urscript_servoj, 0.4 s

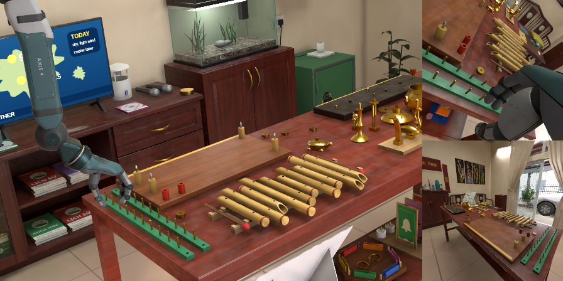R joints -68 52 130 -39 0, 207 405 900, 0 0 -100, 37 93 0, 32, tips 15 24 124, 24 70 125, 6 71 126. Torso joints 801. Base. Camera 1417 -265 1551, -71 60 -36, 67 74 -10
servoj([-1.1892, 0.9067, 2.2652, -0.6765, 0.0024])
rq_move(171)
set_thumb([0.015, 0.024, 0.124])
set_index([0.024, 0.070, 0.125])
set_middle([0.006, 0.071, 0.126])
set_torso([0.801])
set_base([0.000, 0.000, 0.0000])

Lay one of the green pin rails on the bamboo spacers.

servoj([-1.1886, 0.9069, 2.2653, -0.6773, 0.0018])
rq_move(169)
set_index([0.024, 0.070, 0.126])
set_base([0.068, 0.004, 0.1234])
